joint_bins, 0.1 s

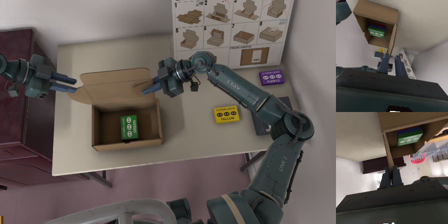R joints 68 53 -69 90 -55 57 -62, 524 -139 937, 12 84 -53, -99 14 -1, 8. L joints 84 26 -70 58 119 -85 112, 573 75 994, -13 -70 -70, 98 -18 0, 18. Torso joints 328. Base. Camera 116 -96 1709, 37 -10 -92, -30 -95 -1

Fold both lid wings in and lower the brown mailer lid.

128 128 128 128 128 128 128 20 126 122 131 109 130 123 116 18 128 128 128 128
